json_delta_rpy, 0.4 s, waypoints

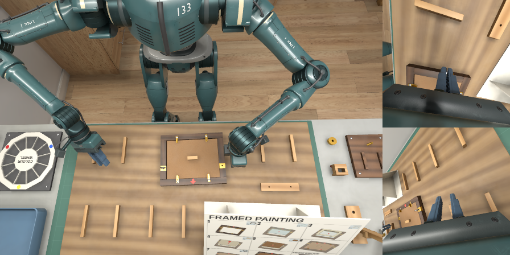R 471 -257 105, 52 31 -80, -13 -89 -43, 20. L 444 224 79, 1 0 -100, 100 3 1, 3. Base. Camera 642 111 923, -35 -5 -94, -1 100 -5

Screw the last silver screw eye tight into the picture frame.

{"right": {"position": {"x": 0.1, "y": 0.1, "z": -0.1}}, "left": {"position": {"x": 23.2, "y": -40.4, "z": -11.3}, "rotation": {"roll": -0.4, "pitch": 0.0, "yaw": 0.3}, "grip": 0.00}, "base": {"forward": -0.1, "left": 0.1, "turn_left": 0.0}}
